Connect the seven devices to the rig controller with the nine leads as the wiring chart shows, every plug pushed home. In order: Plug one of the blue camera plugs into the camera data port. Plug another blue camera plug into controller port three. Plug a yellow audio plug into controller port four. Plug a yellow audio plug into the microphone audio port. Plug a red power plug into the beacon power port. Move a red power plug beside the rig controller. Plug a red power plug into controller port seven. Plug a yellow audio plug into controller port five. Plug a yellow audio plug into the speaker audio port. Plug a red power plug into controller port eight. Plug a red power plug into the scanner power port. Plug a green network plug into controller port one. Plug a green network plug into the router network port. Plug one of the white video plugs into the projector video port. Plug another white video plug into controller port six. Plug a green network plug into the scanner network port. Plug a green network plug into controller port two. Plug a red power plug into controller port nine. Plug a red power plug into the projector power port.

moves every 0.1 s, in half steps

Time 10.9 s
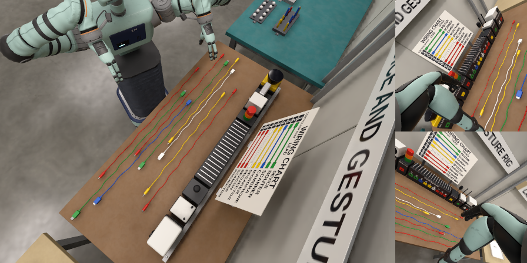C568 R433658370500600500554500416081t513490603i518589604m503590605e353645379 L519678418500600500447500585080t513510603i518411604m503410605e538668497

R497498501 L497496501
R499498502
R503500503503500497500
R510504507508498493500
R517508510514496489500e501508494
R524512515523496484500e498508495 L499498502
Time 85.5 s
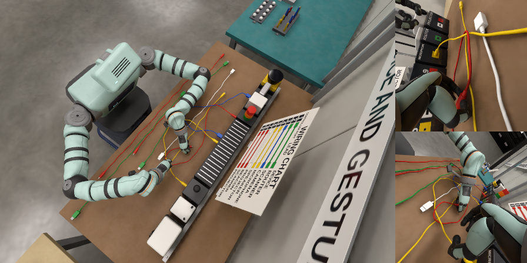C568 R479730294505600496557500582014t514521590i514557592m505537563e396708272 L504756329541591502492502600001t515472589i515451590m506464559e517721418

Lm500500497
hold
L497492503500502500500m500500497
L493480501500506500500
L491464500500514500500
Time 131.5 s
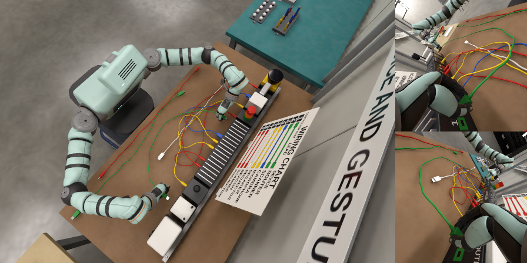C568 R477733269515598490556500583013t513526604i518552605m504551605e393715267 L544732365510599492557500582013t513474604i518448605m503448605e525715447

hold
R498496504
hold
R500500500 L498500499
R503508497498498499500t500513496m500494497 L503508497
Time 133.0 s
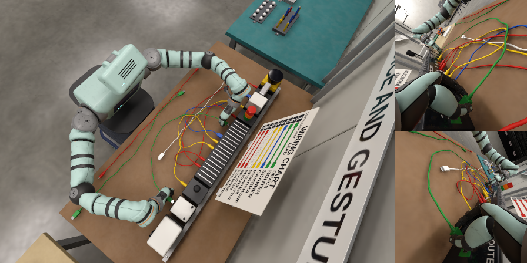C568 R482743266518598487549503587013t513526604i517552605m503551605e398720267 L548743362510599489560503580013t513474604i518448605m503448605e526722444

hold
L496496500
L496496498
hold
hold
hold
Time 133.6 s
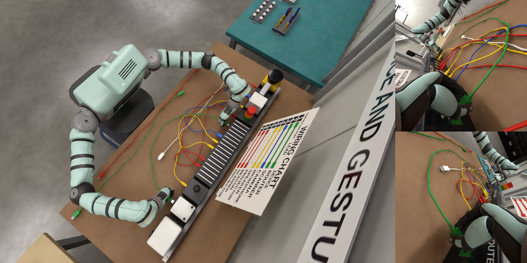C568 R482743266518598487549503587013t513526604i517552605m503551605e398720267 L548743361510599489560503580013t513474604i517448605m504448605e526722443

R499496502503500497500t498513496 L499496502
R502498501506500496500 L502498501499500502500
R503498499505500498500 L503498499
R505498498503500499500 L503498497501502503500
R505496498 L505496498
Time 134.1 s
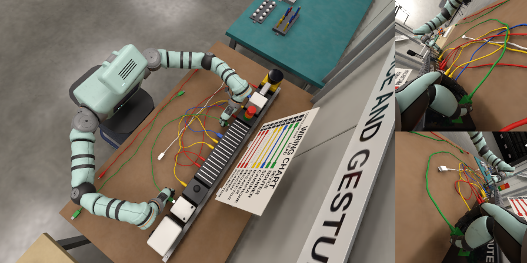C568 R483743266519598491549499587013t512526604i517552605m503551605e399721267 L549743361509599489560504580013t513474604i517448605m504448605e526722442

R503496497 L505496498
R503496499 L503496499
R503498499 L501498498
hold
R503498499
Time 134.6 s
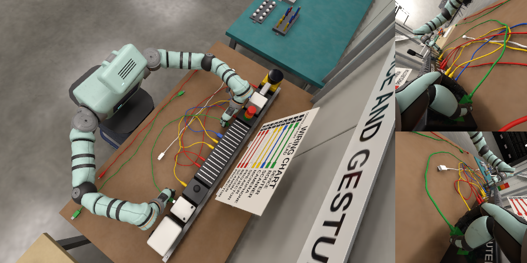C568 R484743265519598491548499587013t513526604i517552605m503551605e400721268 L550743360508599489560504580013t513474604i517448605m504448605e526722440

hold
R503498499
hold
hold
L502498501
hold
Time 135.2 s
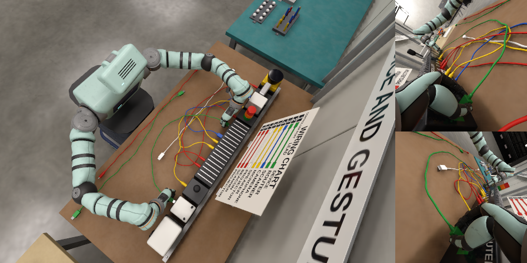C568 R484743265519598491548499587013t513526604i517552605m503551605e400721268 L550743360508599489560504580013t513474604i517448605m504448605e526722440

hold
R498498504
R493498506
R490498507
R490496507
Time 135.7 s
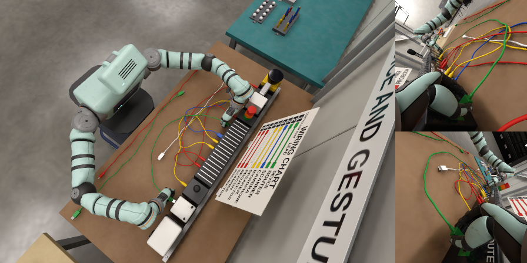C568 R483743266519598491549499587013t512526604i517552605m503551605e399721267 L550743360508599489561504580013t513474604i517448605m504448605e526722440

R493496506
hold
hold
hold
R498494499504506502500
R501494498505512502500
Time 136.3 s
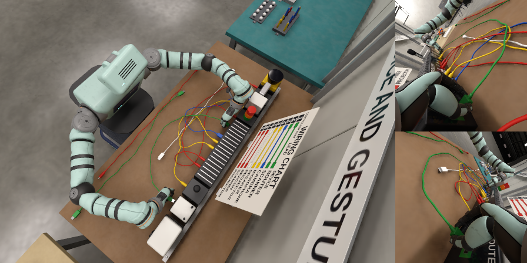C568 R482743266519598492550498586013t512526604i517552605m503551605e398721267 L550743360508599489561504580013t513474604i517448605m504448605e526721440

R503496499504512502500
R503496497502510501500
R504496495
R506496496
hold
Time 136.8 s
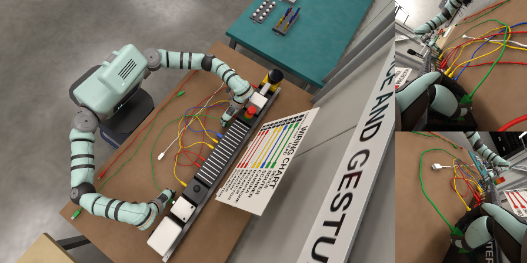C568 R484743265517598492556497583013t512526604i517552605m503551605e399721267 L550743360508599489560504580013t513474604i517448605m504448605e526721440

R501498498
hold
R500496500
hold
hold
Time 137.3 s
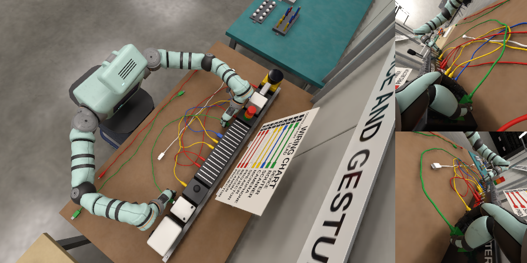C568 R484743265517598492556497583013t512526604i517552605m503552605e399721267 L550743360508599489560504580013t513474604i517448605m504448605e526721440

R503498497t500517494i500491497m501491496 L503498499t501482494i499511497m500507498
R505498494t502529486i499483493m501487494 L508498497t503470486i499519492m500511496
R506498492t504537479i499477489m501484492 L512498497t504462478i499525487m501514493
R509498491i499476488 L514500498m501515492
R509498489t504536479m499482491 L514500498i501527487m500516492
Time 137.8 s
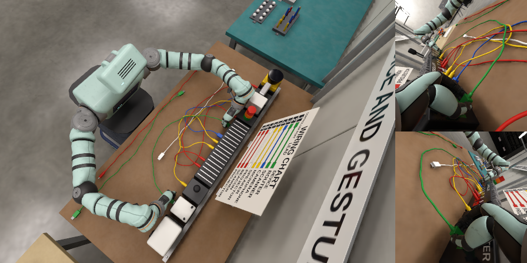C568 R485742263517598492556497583012t513527604i518551605m508552605e401721268 L552742360508599489561504579011t515472604i518448605m505448605e526721438

R509500489 L514500498i499527486
R511500490 L518502495
R515502487 L519504493m502517491
R512502488500502500500t505536479i497475487m503484492 Lt503464478m503515493
R509502489 L515502496
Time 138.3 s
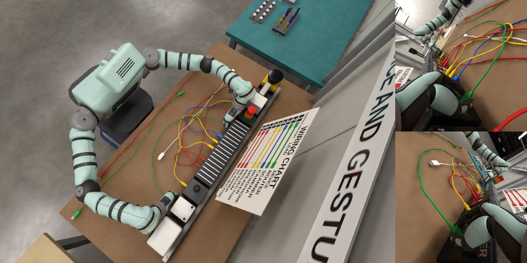C568 R486742262517598493556496583011t515528604i519552605m501552606e404721269 L553742359508599489561504579011t517471604i517447606m500448605e526721435

hold
hold
R501500498t501528486i498479491m501487494 L502502501t500472486i499521491m501512495
R498500504t500510497i499493498m500495499 L497502503t499490497i500508498m500504499
Rt500499500i501501500m500501500 L497500501t500501500i500499500m500499500
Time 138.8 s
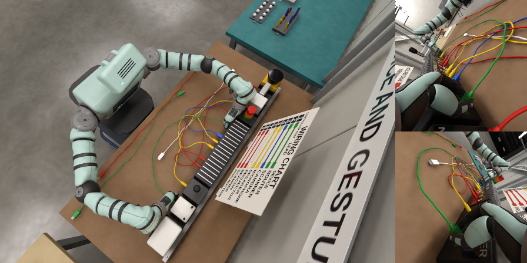C568 R487742263517598493556496583012t516527604i515552605m503552606e403721268 L554742358508599489561504579012t518472604i517447606m503448605e526721436

R499496502m500502500 L497498503500498500500i500499500
R494486504500502500500t500499500i501502500m500502500 L496486505500496500500t500501500i500498500m500498500
R490472508500504500500t500499500i501502500m500502500 L493472510500494500500t500501500i500498500m500498500
R484458517500510500500t499496500i501505500m500505500 L489458524500490500500t499505500i500495500m500495500
R479452528500516500500t498495500i500504500m500504499 L490454542500484500500t497505500i500496499m500496499
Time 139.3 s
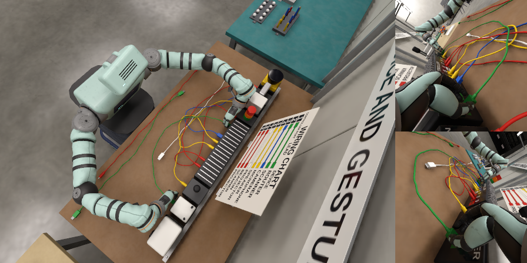C568 R485738264517598492559497580019t516524604i519556605m503556606e400718268 L553738361509599490557504582019t518475604i518443606m503444606e526719440

R477466545502528501500t497496500i499502500m500502499 L502466573500472500500t496504500i500499499m500498499
R480484559502540501500 L513484602499460502500i500501500
R482492569502546501500 L517494616499454502500t497501500
R482494569502548501500 L517496618501452503500
R482496564503548499500t499500500 L517496611501452503500
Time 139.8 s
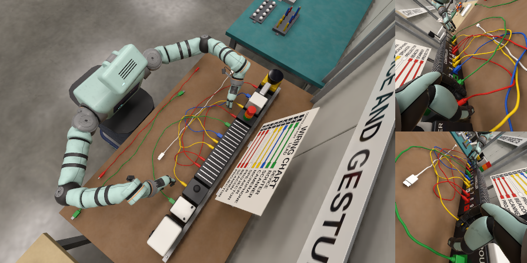C568 R480733279512598487585497553025t514521604i518558605m503558605e387713266 L556733387511599493523504597024t513479604i518442606m503442605e519714469

R484498559503548499500 L514496603501452503500
R485498557504548502500 L514498599502452501500
R485496557504548502500 L516498600502450501500
R483496556502548501500 L514498599501450503500
R482496558502550501500 L514498599501452503500
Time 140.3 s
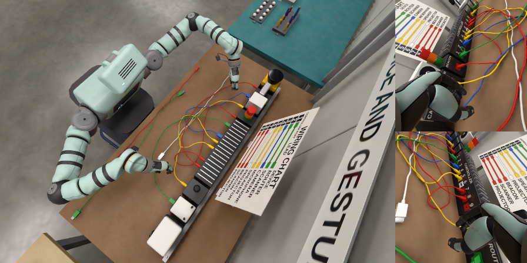C568 R476733295504599484599497510025t513520604i518558605m503558605e386706267 L561734415512599499476504597024t513479604i518442606m503442605e501699490

R483498556502550501500 L512498598502452501500e437440526
R487502553502548501500 L513500596502452501500e446452517
R486508549503546499500 L513508587502454501500
R488514545503544499500 L511518577502456501500
R488520541502542501500 L509522572502458501500
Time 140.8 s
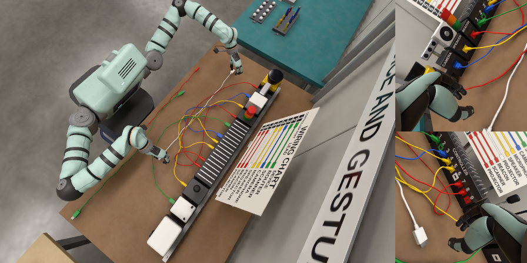C568 R472736309498599485594497465025t513520604i518558605m503558605e398699270 L565736440509599505436503577024t513479604i518442606m503442605e485684495

R489524539501540503500 L509524568502460501500
R490520533502534501500 L506518553502468501500
R492512523502524501500 L502512538502476501500
R495504511502512501500 L500504520
hold
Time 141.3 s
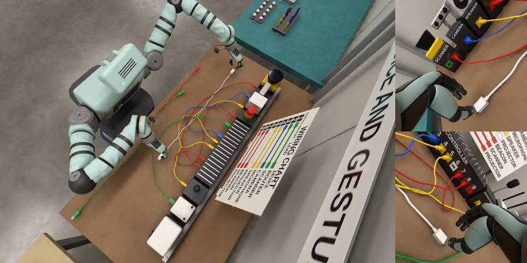C568 R470740316493599487582499442025t513520604i518558605m503558605e409692275 L567741453507599507418501558024t513479604i518442606m503442605e481680494

hold
hold
hold
L496496500500498500500
hold
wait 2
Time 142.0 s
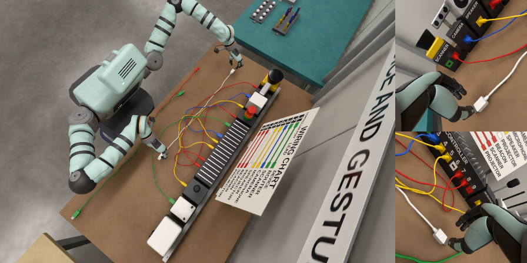C568 R470741316492599487582499442025t513520604i518558605m503558605e409692275 L567741453507599508418501557024t513479604i518442606m503442605e481679494

R498512504 L494508495
R501526507 L491520491501502498500
R503536508500502500500 L492530490
R504540506 L493536492500502500500
R500534504 L495534496
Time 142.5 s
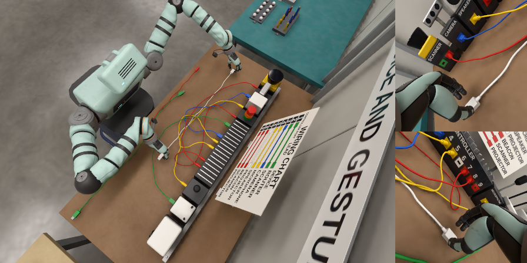C568 R471748318492599487581499441025t513520604i518558605m503558605e413696276 L566748451507599508418501558024t513479604i518442606m503442605e482680493

R499526502 L496526498
R497516501 L496514500
R496508500 L496506500
hold
hold
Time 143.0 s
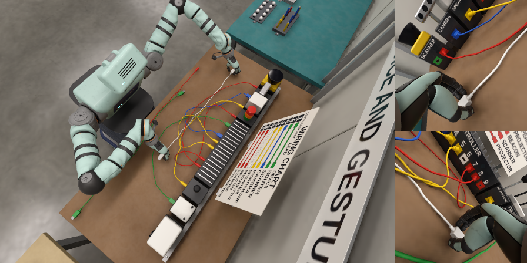C568 R471753318492599487581499441025t513520604i518558605m503558605e415699275 L565753450507599508419501558024t513479604i518442606m503442605e484681493

R498500499
hold
R498500499500500500500t500502500i500497500m500497500 Lt500499500i500504499m501502500
Rt500504500i500495500m500495500 Lt500496501i500506500m501504501
Ri500495500
Rt500503500i500494500m500495500 Lt500496500i500505500m500505500
Rt500503501i500494500m500495500 Lt500494500i500506500m500506500
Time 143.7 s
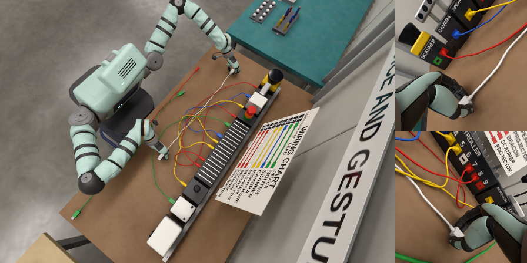C568 R471753318493599487581498441018t513524604i518555606m503553605e415699275 L565753450507599508419501558017t513476605i518447606m504446606e484681493

Ri500493500m500495500 Lt500498500i500502500m500506500
Rt500498500i500492499m500501500 Lt500497499i500503499m500501499
Rt500504499i500496499m501498499 Lt500491497i500506498m500501498
Rt500510497i500494497m501496498 Lt501486496i500509497m500503498
Rt501517495i500491496m500494498 L497496501t501483495i499510496m500505498
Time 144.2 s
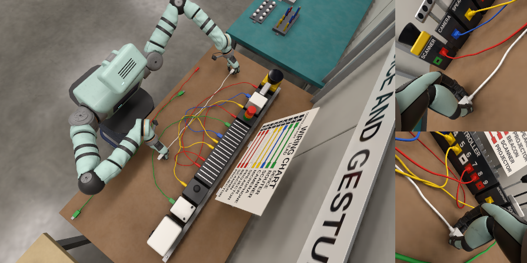C568 R471753318493599487581498441015t513524605i518551606m504551605e415699275 L565753450507599508419501558014t513475605i518449606m504448605e484681493

Rt502517495i499490496
Li499510496
hold
Ri500490497
hold
hold
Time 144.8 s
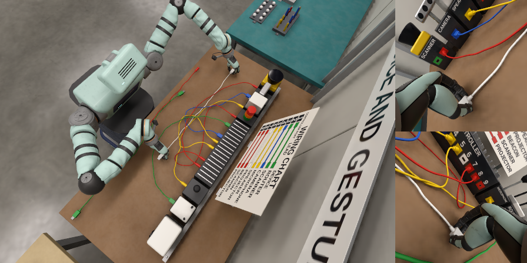C568 R471753318493599487581498441013t513525605i518551606m503551605e414699275 L565753450507599508419501558013t513475605i517449605m504448605e483681493

R497486501500496500500 L498482499500504500500
R496472498500492500500 L496468498500510500500
R494460489498486499500 L483460490501518498500
R494454475498480499500 L463456474501526498500
R490460454500472500500 L437464451500538500500
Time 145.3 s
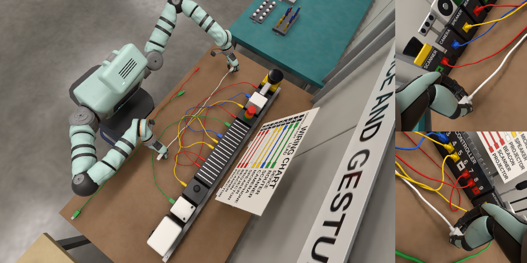C568 R471745316494599486587498450013t513525605i518551606m503551605e408697273 L562745448509599507427502568013t512475605i517449605m504448605e480680495

R490470436500468500500 L413478430502548501500
R490476425499468502500 L402484420502556501500
R489478423499466502500 L401484419500560500500
R488478424498466499500 L402486422500562500500
R488476426498466499500 L402486422499562502500
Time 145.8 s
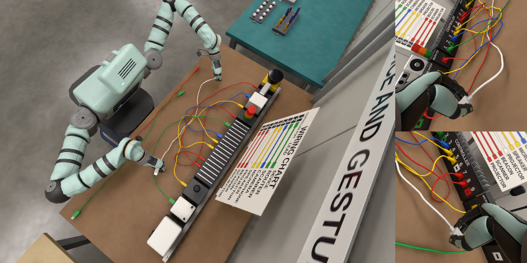C568 R469739296498599484598499479013t513525605i518551606m503551605e383703268 L537741427513599503470501595013t512475605i517449605m504448605e475682499

R489476427498466499500 L402486422499560502500
R489478427498466499500 L403486418499558502500
R490480430498466499500 L419486412499552502500
R492482437498466499500 L438486404500546500500
R492488446497466501500 L467488390500540500500t503484495
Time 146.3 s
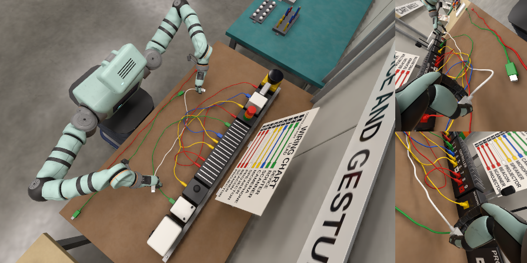C568 R466734277504599484599498512013t513525605i518551606m503551605e370703269 L514737403513599498521500598013t512475605i517449605m504448605e490690495

R494492455496466500500 L493488380499532502500
R495494458497466501500 L504488376499524502500e633594372
R492494459497466501500t501515495m501494497 L502486376498518499500
R490492460498466499500 L500484375498512499500
R490492460498466499500 L500486375498506499500
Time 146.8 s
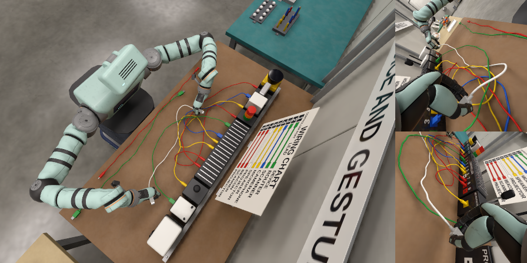C568 R465732264509598484590499543013t513525605i518551606m503551605e371705269 L515735370511599496541499591013t513475605i517449605m504448605e521711462

R492494459498466499500 L502488376496504498500
R494494460497468501500 L506488377496504498500
R494494460497468501500 L506486377498506499500
R495496463498466499500 L506488382499508497500
R502508466497468501500 L510502401497512497500
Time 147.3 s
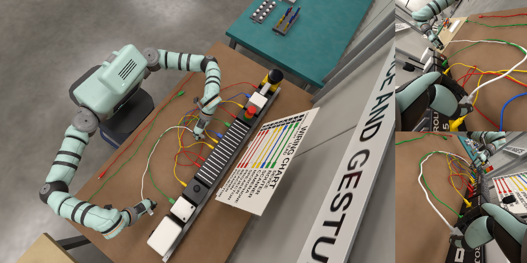C568 R464732253514598487572499569013t513525604i518551606m504551605e378709267 L516732335511599496547499588013t513475605i517449605m504448605e524712425

R510520469497470501500 L517518424496514498500
R515526481497476501500 L520528456496514498500
R515524491497484501500 L517526481496512498500
R507512499 L510514498
R501500503 L503504503
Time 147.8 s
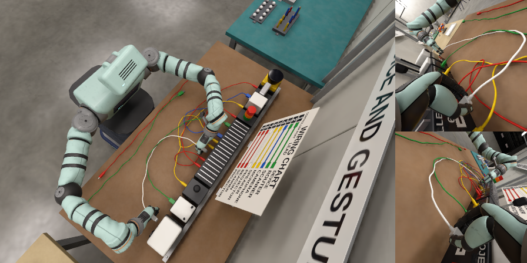C568 R467738247516598489557500582013t513525604i518551606m504551605e388713266 L520738323510599493557500582013t513475605i517449605m504448605e522716413

R498496504500500500500
hold
hold
hold
hold
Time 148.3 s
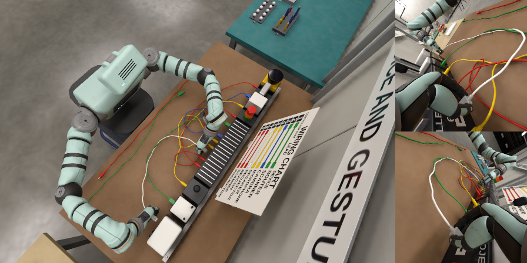C568 R467738247516598489557500582013t513525604i518551606m504551605e388713266 L520738323511599493557500582013t513475605i517449605m504449605e522716413

L499496506
R498494504
L500496504
hold
hold
R503506503500498500500 L502504501500502500500
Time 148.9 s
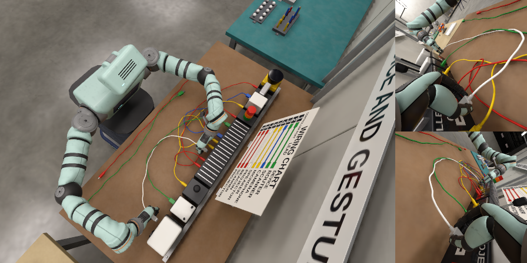C568 R467738247516598489557500582013t513525604i518551606m504551605e388713266 L520738324511599493557500582013t513475605i517449605m504449605e522716413

R507516503501496498500 L505514498502502501500
R513520501503494499500 L509518495t501484495
R512518497 L510516493502500501500
R510508498500498500500 L509510495
R507500499 L505502498
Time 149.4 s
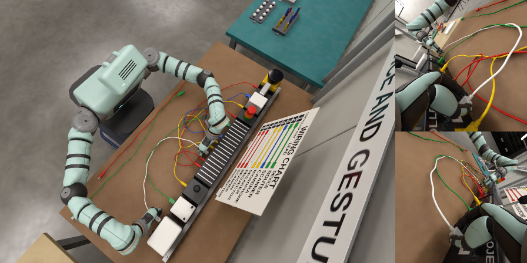C568 R470743246517598491554498584013t513525604i518551606m504551605e392716266 L522743322510599494558499582013t513475605i517449605m504448605e521719411

R507496499 L505496498
R505496498 L505496498
R504496500 L504496500
L504498500
R502498501 L504498500
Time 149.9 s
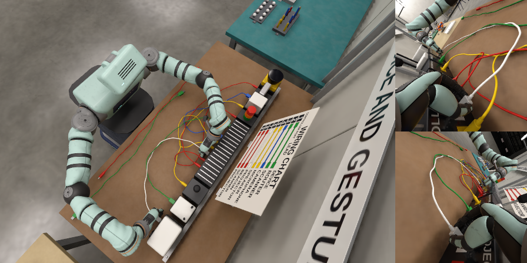C568 R472743245517598491554498584013t514525604i518551606m504551605e395716267 L523742321510599494558499582013t514475605i518449605m504449605e520718409

hold
R502498501
hold
Rt501520493i499487495m500493497 Lt500480493i499513496m500506498
R503496497t503531486i498479491m500489495 L506498501t502469485i499521491m500510495
R506496492t504539478i498473486m500486493 L512498499t504461477i499527486m500514493
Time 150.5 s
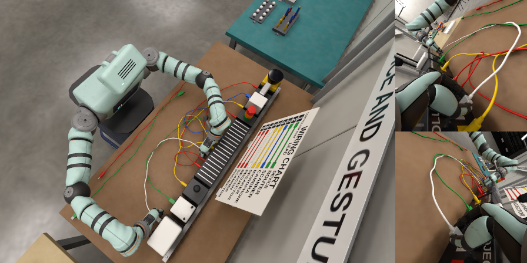C568 R472743245517598491554498584012t514526604i519551606m503551605e396716267 L524743321510599494558499582012t514474604i517449606m503449605e520718409

R509498491t504539477m501485492 L516498499i499528485
R509498489i496473485 L518498499
R512498488t503538478m501484492 L521500497i499529484m502515493
R514500489 L522502495t502463478
Lt502463478i498529485m502514493
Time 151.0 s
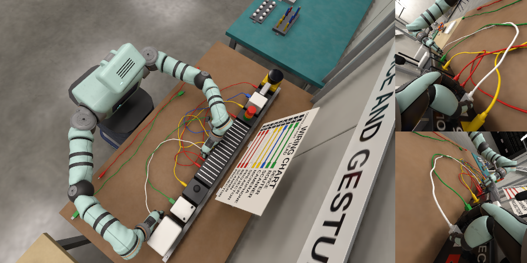C568 R473742243517598491554498584011t516528604i519551606m505552606e400716268 L526742320509599494558499581011t516472604i518448606m502448605e519718406

R504500500500500500500 L503500499500500500500
L502500501
L504500502
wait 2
R503498499t502536480i497473486m500485493 Lt501464479i498528485
Rt500519493i498486495m500493497 Lt500481493i499514495m501507498
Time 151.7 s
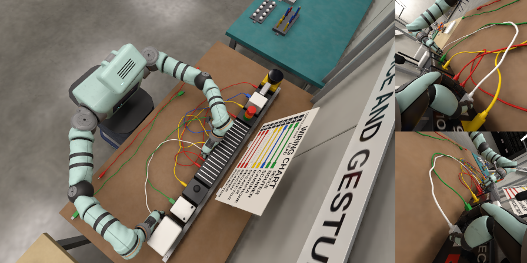C568 R473742243518598491554498584011t516528604i519552606m503552605e399716268 L526742319509599494558500581011t517472604i518448606m502449605e519718407

R502500501t500499500i499500500m501500500 L506502501t500501500i500500501m500501500
Ri500501500m501501500 Li500499500m500499500
R500498500t500499500i501501500m500501500 L504500502t499501500i500499500m500499500
R497486503501502503500t500499500i501502500m500502500e513506501 L498488504500498500500t499501499i500498499m500498499
R490472507503504503500t500497499i500503499m500503499 L494474508500496500500t499502499i500497499m499497499
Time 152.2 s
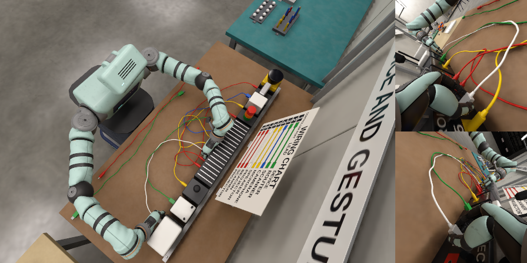C568 R473742243517598491555498584017t517525604i519555606m504554606e399716267 L527742319509599494558499582016t517475604i518445606m502446606e519718407

R476460504502510501500t498494500i499505499m500506499 L486458516500492500500t498506500i500495499m500494499
R457452498502520501500t497496500i499504499m500503499 L478450523500486500500t497505501i500497500m501494500
R429464478504542502500i499502500m500501500 L469464534500476500500t497503501m502497501
R408484456504562502500t498500500 L465482543500466500500m502501501
R398494444504578502500i500499500 L462494549499462502500m501502500
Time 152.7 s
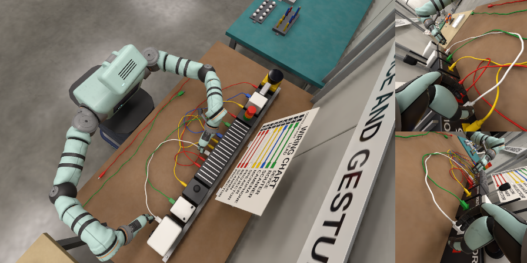C568 R459734237513599488578498563025t514521604i518559605m504558605e380712266 L520734326511599496542499591026t514480605i518442606m503441605e523713417

R396494444505588502500 L462496549499460502500t499499500
R399494447505588502500 L465498548499460502500
R404494450504584502500 L466496546499460502500
R409496449502574501500t499500500 L467496544499460502500
R407496449502564501500 L467498542499460502500
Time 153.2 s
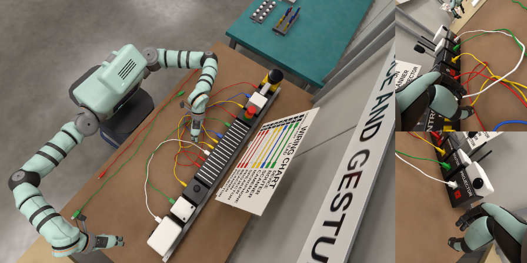C568 R431733222500599487599498488025t513521604i518558605m504558605e353698276 L511733338511599499504501600025t513479605i518442606m503442605e525707432

R407496449502548501500 L467498542501460503500
R407494449502534501500e482486516 L467496542502460501500
R408494451502522501500 L467496542500460500500
R410496452499514502500 L467496542499462502500
R417496455499510502500 L471496539501462503500
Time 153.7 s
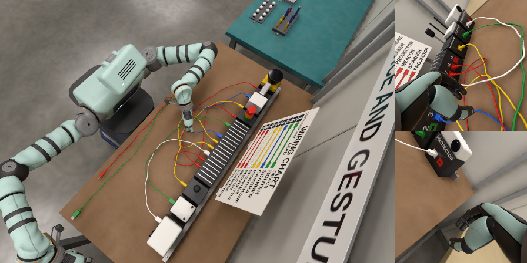C568 R406733207497599490591499458025t513521604i518558605m504558605e347692282 L502733350511599502467502594024t513479605i518442606m503442605e523697438

R423494461499508502500 L474496537502464501500
R431496464501512503500 L476496533500464500500
R436496466501518503500 L478496529500466500500
R448496474499520502500 L480496524501474503500
R462496483499516502500 L485496518501482503500
